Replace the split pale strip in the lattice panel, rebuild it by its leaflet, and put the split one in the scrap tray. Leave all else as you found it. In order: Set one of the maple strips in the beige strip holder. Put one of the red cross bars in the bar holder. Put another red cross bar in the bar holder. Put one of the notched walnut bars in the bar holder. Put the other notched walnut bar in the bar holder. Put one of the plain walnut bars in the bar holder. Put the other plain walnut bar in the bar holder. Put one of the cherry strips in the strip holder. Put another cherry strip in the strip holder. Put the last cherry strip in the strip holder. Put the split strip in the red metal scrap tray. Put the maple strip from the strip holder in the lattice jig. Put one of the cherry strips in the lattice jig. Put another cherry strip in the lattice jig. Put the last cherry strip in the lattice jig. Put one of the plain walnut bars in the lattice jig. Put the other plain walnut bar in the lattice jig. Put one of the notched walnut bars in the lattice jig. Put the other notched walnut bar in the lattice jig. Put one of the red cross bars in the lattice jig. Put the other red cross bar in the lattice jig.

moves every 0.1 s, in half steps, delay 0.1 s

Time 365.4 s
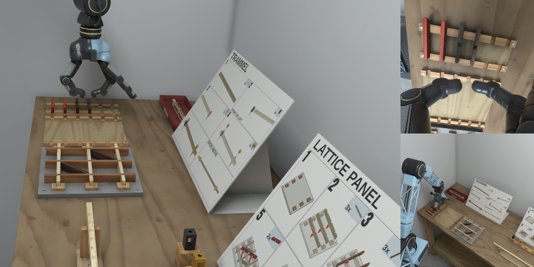C522 R430625618500600500594500534016t500479658i530625657m500518660r470625656e369467576

R490520571500512500500
R495526541500508500500
R499528518
R500518502e513508502
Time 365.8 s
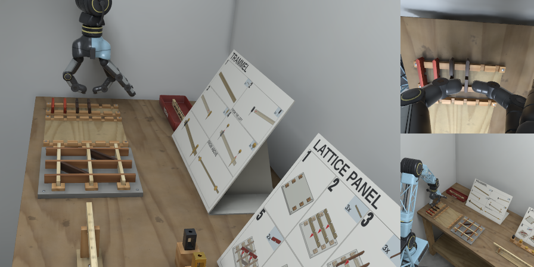C522 R428629634500600499597501524016t500479658i530625657m500518660r470625656e371473587

Re507502495
hold
R500500500
R500502500
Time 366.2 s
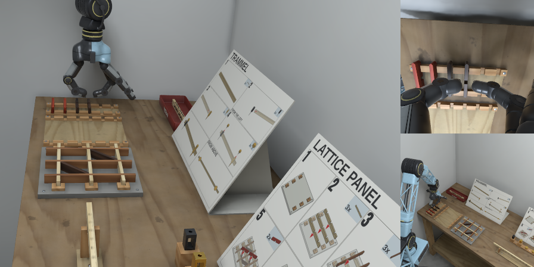C522 R428631634500600500597500524016t500479658i530625657m500518660r470625656e372473586

R500508500501500504500
R500516500499502506500
R500524500497502507500
R498526502499500504500
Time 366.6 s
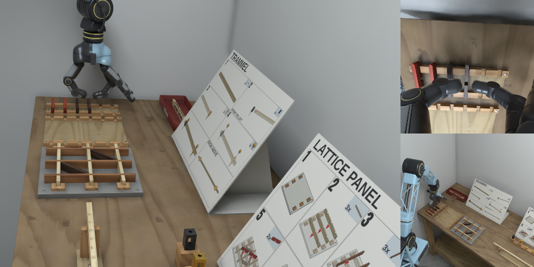C522 R428633634497600499597503523016t500479658i530625657m500518660r470625656e375475587

R500516500
R500506498500500502500
hold
R500500500
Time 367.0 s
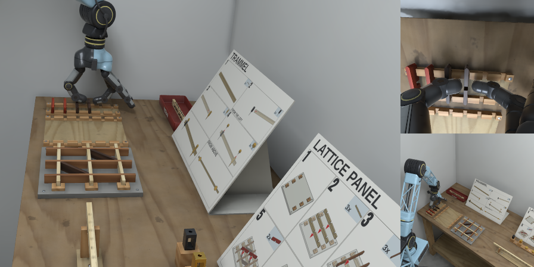C522 R428636634495600499597505524016t500479658i530625657m500518660r470625656e376477588

Rt500502500m500498500
Rt500505500m500495500
Rt500505500
Rt500505500m500495500
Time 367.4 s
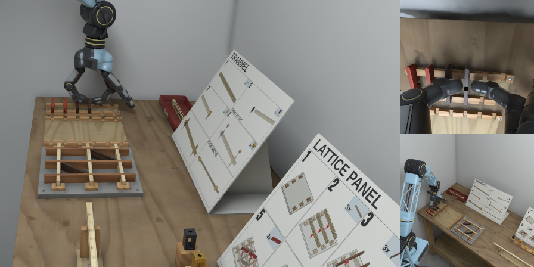C522 R428636634495600499597505524011t500481658i530625657m500515660r470625656e377477588

Rt500504500m500495500
Rt500504500m500495500
Rt500504500m500495500
Rt500500499m500499500
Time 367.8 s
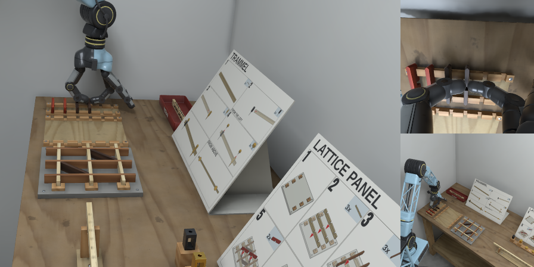C522 R428636634495600499597505524001t500486659i530625657m500510660r470625656e377477588

Rt500502498i500498501m500495497r500497502
Ri500496503r500494505
Rt500504498i500494505m500495497
Ri500494505m500494497r500496504
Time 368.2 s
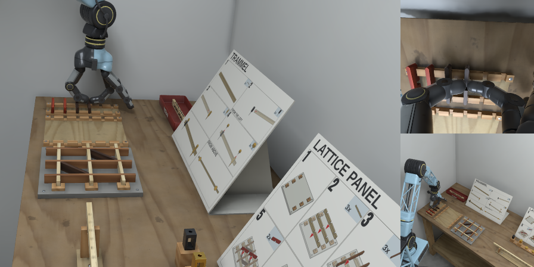C522 R428636634495600499597505524001t500486658i530622659m500510660r470621660e376477588

R500498500i500493505m500493497r500494504
R500488500t500505497i500492506m500492496r500492506
R500478500i500492505r500492506
R500470500t500506497i500493505m500491495r500494504
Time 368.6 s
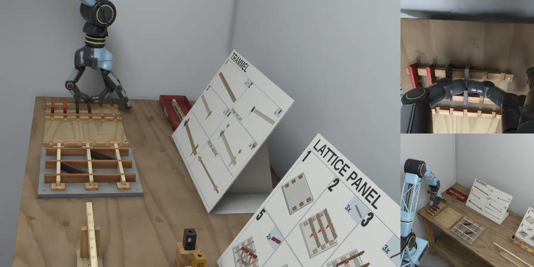C522 R428635634495600499597506524001t500486658i530613666m500509660r470614665e376476588

R500468500t500507496i500493505m500490494r500492505
R500466498i500494504m500489494r500493504
R503466493i500494503m500488493r500493504
R510466474500506500500t500508495i500496502r500494503
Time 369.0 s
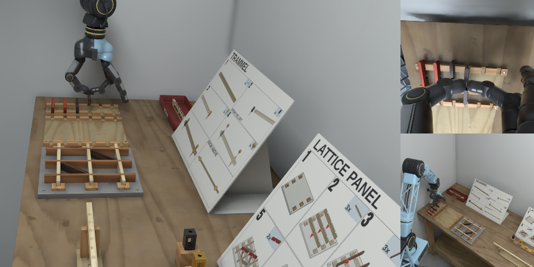C522 R428628634495600499597505524000t500486658i530605671m500509660r470605671e373473585

R517470446500512500500t500509495i500495502m500487492r500494503
R524482419500516498500i500495503m500486492r500495503
R530494401500520498500i500494503r500495502
R530500393500522500500
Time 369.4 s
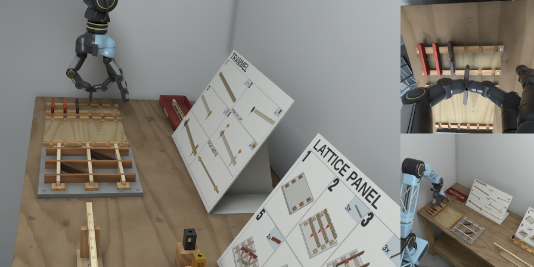C522 R433623618496600500599504512000t500486659i530598675m500509660r470598675e370468576

R532498391500522500500
R532500391500522498500i500498501r500499501
R532500393500522498500
R532500391498522498500
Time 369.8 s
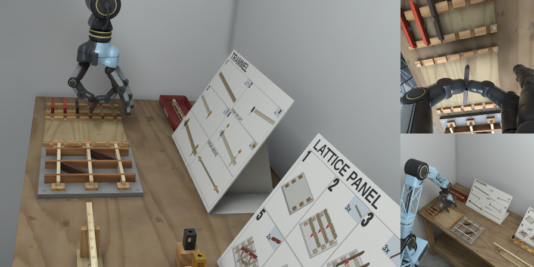C522 R439623597497600501600503498000t500486659i530596676m500509660r470596675e371467569

R534498391498522498500
R532500393500522498500
R532500393500522498500
R532500391498522498500
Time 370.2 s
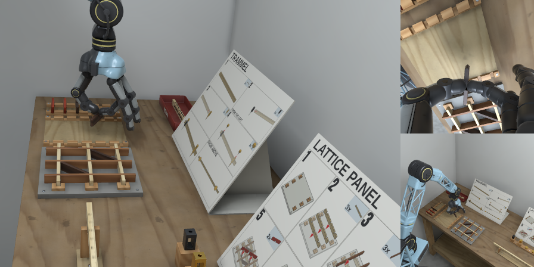C522 R446623574498600501598503481000t500486659i530595676m500509660r470595676e373466560

R532500393498522498500
R532500393498522498500
R532500391500522498500
R532500391500522498500
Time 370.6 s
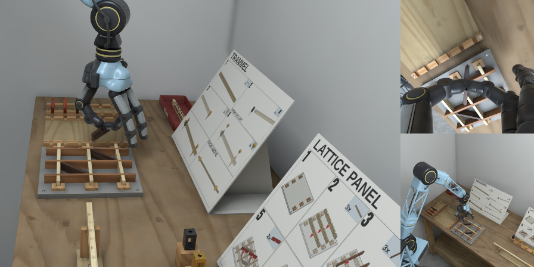C522 R454623548499600501593501463000t500486659i530595676m500509660r470595676e378467550

R532500393498522498500
R528504404498520498500
R525510421498516498500
R515520447498510498500
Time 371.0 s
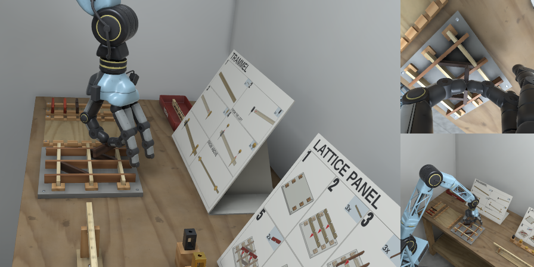C522 R460624527500600500587501450000t500486659i530595676m500509661r470595676e383470543

R508526474500506498500
R503518493
hold
R500500500
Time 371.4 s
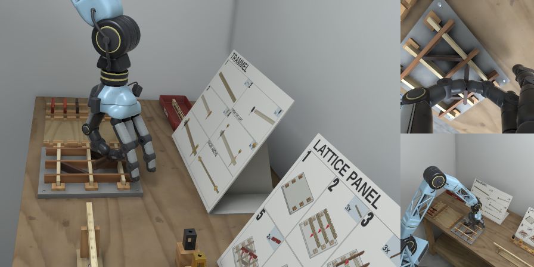C522 R461628523500600500585500448000t500486659i530595676m500509661r470595676e386472542

hold
R498500500498500500500
R500502500493500507500
R500504502488498514500
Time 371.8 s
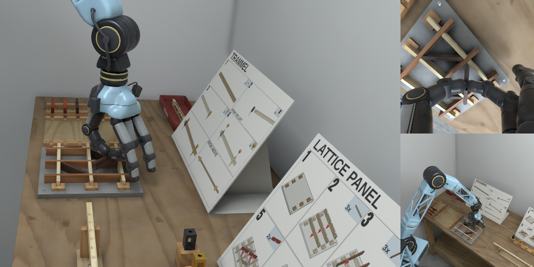C522 R461628523498600498585500448000t500486659i530595676m500509661r470595676e387473543

R501508504
R500510502497500505500
R500508500
R503506504
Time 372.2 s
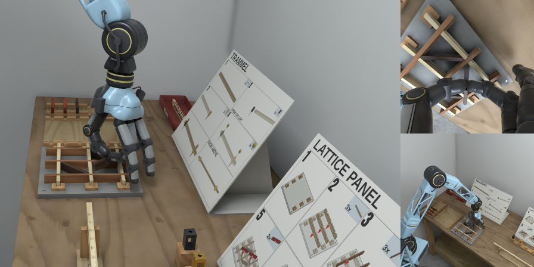C522 R461629523493600495586503448000t500486659i530595676m500509661r470595676e389475546

R503502506
R501502504502500498500
R500502502506500497500
R500504500509500494500
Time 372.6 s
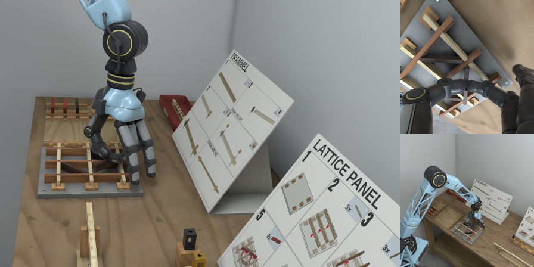C522 R461630524494600496586503448000t500486659i530595676m500509661r470595676e390475545

R498506498509500494500
R498508498507500495500
R500508498506500497500
R500510500
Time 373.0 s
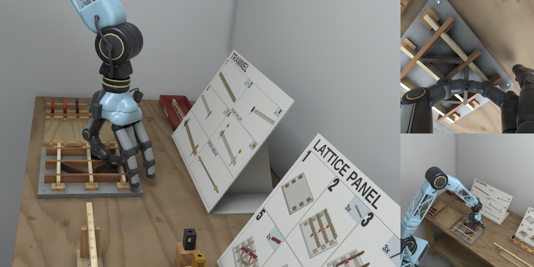C522 R461631524498600501586503449000t500486659i530595676m500509661r470595676e389475542

R500512500
R498512500
R498510500
R500508500
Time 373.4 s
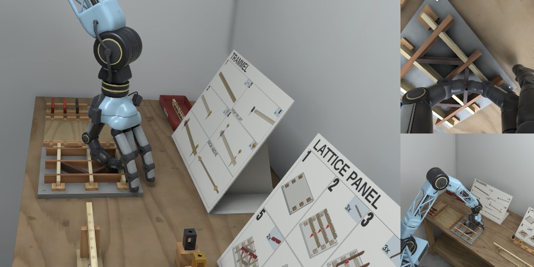C522 R461634524498600502586503449000t500486659i530595676m500509661r470595676e390476540

hold
hold
hold
R500502500t500504498m500492496
Rt500500499m500499500
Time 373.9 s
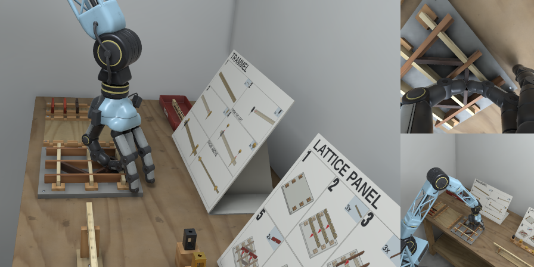C522 R461634524498600502586502449000t500486659i530595676m500509661r470595676e391476540

Rt500499500m500501500
hold
Rt500498500m500502500
Rm500502500
Rt500495500i500502499m500506500r500502499
Rt500494500i500515492m500508500r500508496
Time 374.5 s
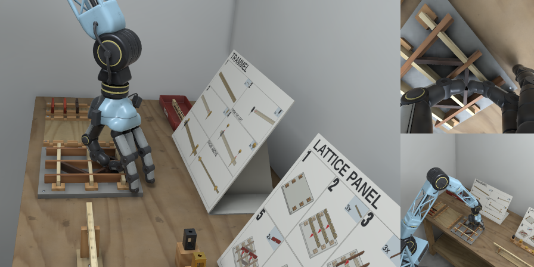C522 R461634524498600501586502449003t500484659i530595676m500511661r470595676e391476541

Rt500496500i500517491r500523486
Ri500516490m500505500r500520488
Rt500499499i500515489m500504500r500518487
Ri500513490m500504500r500511492
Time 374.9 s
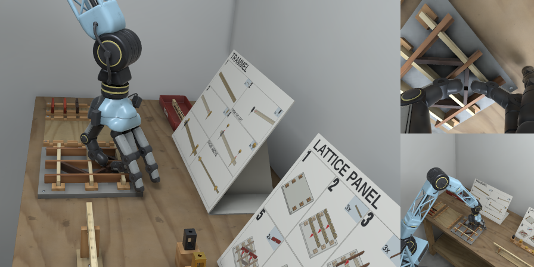C522 R461634524498600502586503449014t500480658i530611668m500517660r470613666e391476540

hold
R500500500i500505496m500503501
R500492500r500501499
R500480500m500502502
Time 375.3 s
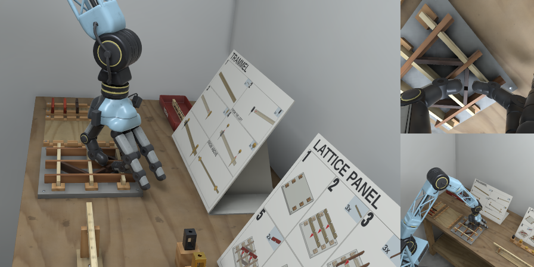C522 R461634524498600502586503449017t500479658i530624657m500519659r470624657e390476540

R496468511500498500500m500500501
R487458533500494500500m500498500
R478462559500488500500
R469476580500484500500e464474525
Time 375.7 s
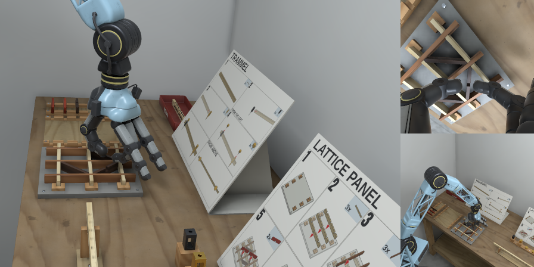C522 R460628527498600502587503450018t500479657i530625657m500520661r470624657e386473542

R464492594498480500500
R462498596498480500500
R463500600500480500500
R462498598500480500500
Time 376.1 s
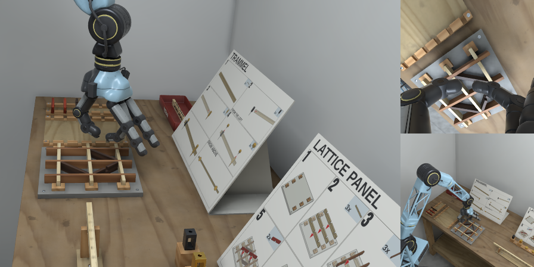C522 R452625548498600501593502464017t500479657i530625657m500519660r470624657e378467551

R462500598500478500500
R463500600502478500500
R462500598502480500500
R462500596500480500500
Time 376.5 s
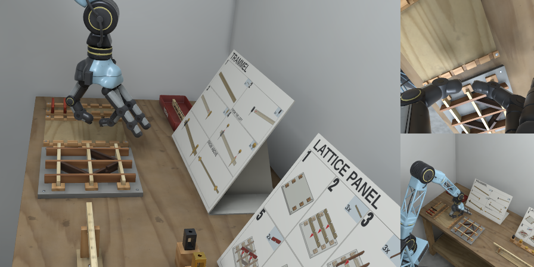C522 R444625569499600500598501479017t500479657i530625657m500519660r470624657e373465559

R463500600500480500500
R463500600500480500500
R462500596500480500500
R462500598502480500500
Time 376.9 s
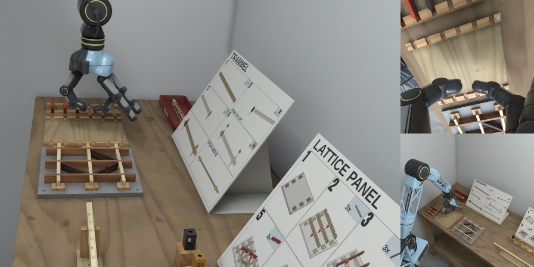C522 R435625590499600500600501494017t500479657i530625657m500519660r470624657e369465568

R463500600502480500500
R462500598500480500500
R462500598500478500500
R462500598502478500500
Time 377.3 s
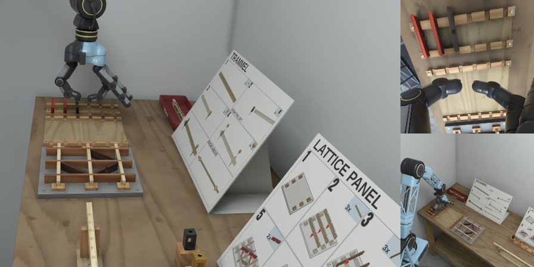C522 R428625609500600500600500507017t500479657i530625657m500519660r470624657e366465574

R465506589502482500500
R471514576500486500500
R481524552500488500500
R490530524
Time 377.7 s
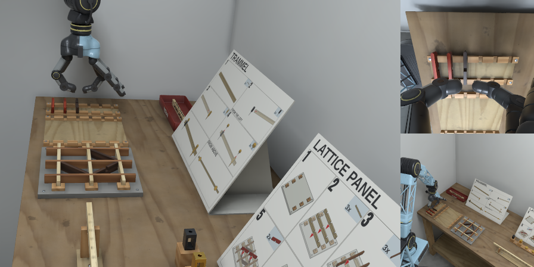C522 R421627628500600499598500521017t500479657i530625657m500519660r470624657e365467583

R497522507
R500510500
hold
hold
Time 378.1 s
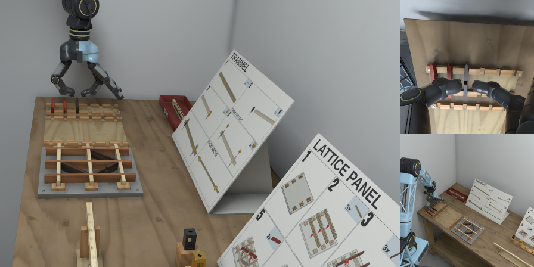C522 R419631632500600499597500524017t500479657i530625657m500519660r470624657e367470586

R500500500
R500504500500500502500
R500512500499500506500
R500520500499500508500
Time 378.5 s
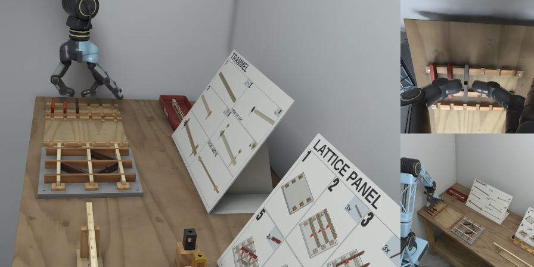C522 R419631632499600500597501524017t500479657i530625657m500519660r470624657e367470586

R500526500499500506500
R500522500
R500512500
hold
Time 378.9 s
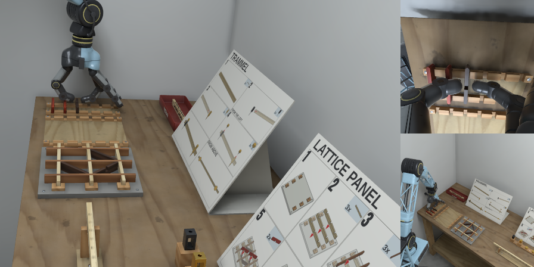C522 R419636632495600499597505524017t500479657i530625657m500519660r470624657e372474587

hold
hold
Rt500503501m500496500
Rt500504501m500495500
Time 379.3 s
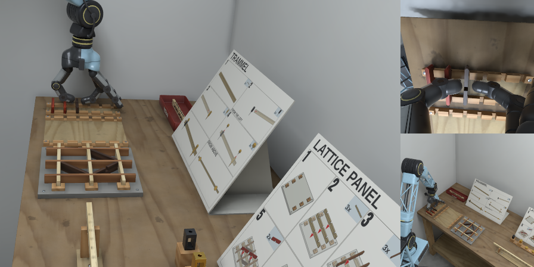C522 R419637632495600499597505524017t500479657i530625657m500519660r470624657e372474587

Rt500504500m500495500
Rt500504500m500495500
Rt500504500m500495500
Rt500504500m500495500
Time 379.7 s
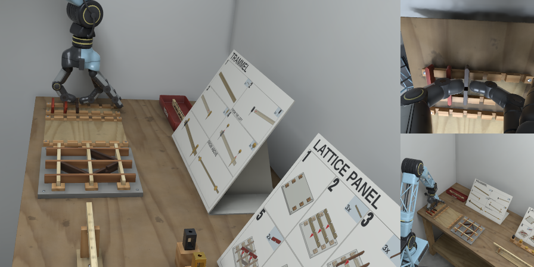C522 R419637632495600499597505524006t500483658i530625657m500513660r470624657e372474587

Rt500504500m500495500
Rt500500499m500498499
Rt500502498i500498502m500495497r500497503
Ri500496503m500495496r500494505
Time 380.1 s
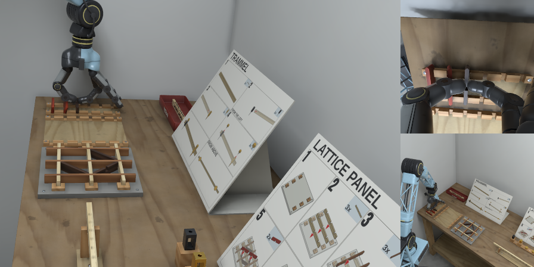C522 R419636632495600499597505524001t500485658i530625657m500510661r470624657e372474587

Rt500504498i500495504m500495497r500493506
Ri500496503m500494497
R500494500i500493505m500493497r500494504
R500484500t500505498i500492506r500495504
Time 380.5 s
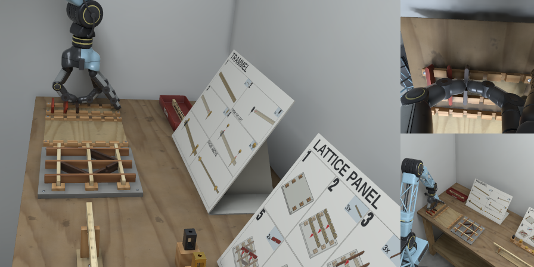C522 R419636632495600499597505524001t500485658i530620661m500509660r470618663e372474587

R500474500t500505497i500492506m500492496r500494504
R500468500t500506497i500492505m500491495r500493504
R500468500i500493504m500490494r500495503
R500468500t500507496i500494504m500489494r500494504
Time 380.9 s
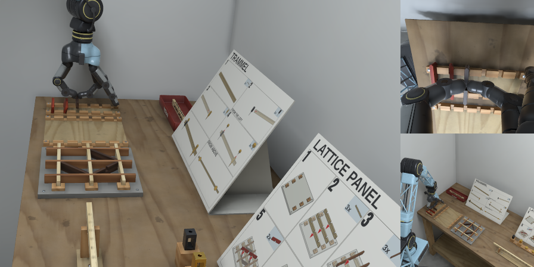C522 R419631632495600499597505524001t500485658i530609669m500509660r470609669e368470585

R502468487500504500500i500495503r500494504
R506468464500508500500t500508496i500494503m500488493r500493504
R514474439500514500500
R520486415500520500500t500509495i500495503m500486492r500496502
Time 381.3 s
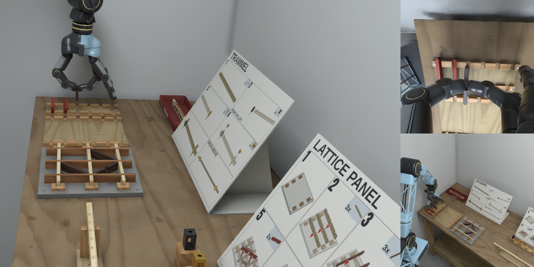C522 R420624627496600499598504520000t500485658i530602673m500509660r470602673e365466579

R523496401500524500500i500496502r500495502
R522500393500526498500i500495502r500495502
R522500393500526498500
R524498394498524498500i500498501m500486491r500497501
